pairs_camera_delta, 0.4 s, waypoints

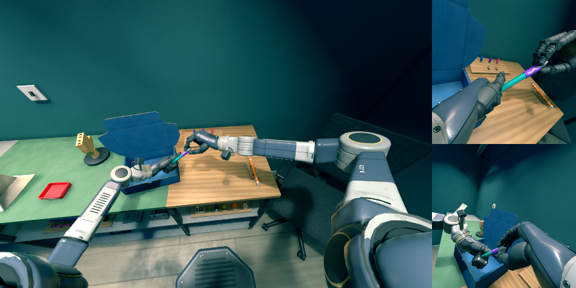R -110 25 602, -72 51 48, -60 -80 -4, 5, tips 14 37 124, 25 58 125, 7 56 125, -10 43 56, -22 42 51. L -159 121 669, 86 41 29, -9 69 -72, 0, tips 54 -100 78, 23 -46 57, 6 -44 53, -12 -42 48, -29 -39 52. Base. Head -5 48. Camera 1484, 0 -67 -74

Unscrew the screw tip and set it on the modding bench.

R: position x=+0 y=+1 z=-1 rotation rx=+0.9 ry=-0.9 rz=-0.8 grip=-5 thumb thumb_x=+2 thumb_y=+17 thumb_z=-6 index index_x=-3 index_y=-10 index_z=-4 middle middle_x=-1 middle_y=-6 middle_z=-3 ring ring_x=+0 ring_y=+0 ring_z=+0 little little_x=+0 little_y=+0 little_z=+0 | L: position x=+0 y=+0 z=+0 rotation rx=+0.1 ry=+0.0 rz=+0.1 thumb thumb_x=+0 thumb_y=+0 thumb_z=+0 index index_x=+0 index_y=+0 index_z=+0 middle middle_x=+0 middle_y=-1 middle_z=+1 ring ring_x=+0 ring_y=+0 ring_z=+1 little little_x=+0 little_y=-1 little_z=+0 | base forward=+0 left=+0 turn_left=+0.0 | head pan=+0.1 tilt=-0.1
